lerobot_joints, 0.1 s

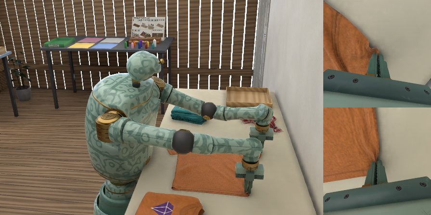R joints 103 5 -111 45 -102 90 -89, 654 -88 15, 0 0 -100, 98 20 0, 3. L joints 75 15 -31 50 83 -132 -17, 665 260 16, -1 1 -100, 98 19 0, 4. Torso joints 222. Base. Camera 756 -1315 919, -34 85 -40, 93 36 -3
{"right_j1.pos": 103.4, "right_j2.pos": 5.0, "right_j3.pos": -110.5, "right_j4.pos": 45.5, "right_j5.pos": -101.6, "right_j6.pos": 89.8, "right_j7.pos": -89.5, "right_grip.pos": 3, "left_j1.pos": 75.4, "left_j2.pos": 14.9, "left_j3.pos": -31.3, "left_j4.pos": 50.4, "left_j5.pos": 83.2, "left_j6.pos": -131.8, "left_j7.pos": -17.4, "left_grip.pos": 3, "t1.pos": 221.5, "forward.pos": 0.0, "left.pos": 0.0, "turn_left.pos": 0.0}

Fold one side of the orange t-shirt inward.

{"right_j1.pos": 104.5, "right_j2.pos": 6.5, "right_j3.pos": -110.5, "right_j4.pos": 48.7, "right_j5.pos": -101.8, "right_j6.pos": 89.9, "right_j7.pos": -88.0, "right_grip.pos": 5, "left_j1.pos": 74.8, "left_j2.pos": 15.9, "left_j3.pos": -30.2, "left_j4.pos": 54.8, "left_j5.pos": 87.9, "left_j6.pos": -137.6, "left_j7.pos": -12.1, "left_grip.pos": 5, "t1.pos": 221.6, "forward.pos": 0.1, "left.pos": -0.1, "turn_left.pos": 0.0}
